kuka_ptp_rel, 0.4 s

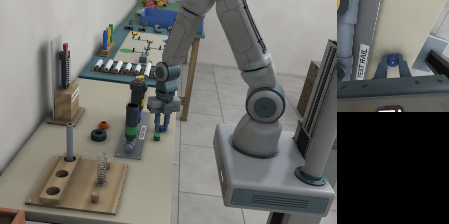R joints 13 26 -14 137 19 19 24, 364 -151 835, -1 0 -100, -93 -37 1, 22. Torso joints 504. Camera 390 1003 1469, -3 -90 -44, -99 -2 12

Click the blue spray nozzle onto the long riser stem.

PTP_REL {A1 -4.91, A2 -9.45, A3 -5.24, A4 -1.27, A5 -7.01, A6 10.31, A7 2.33}
GRIP(12.3)
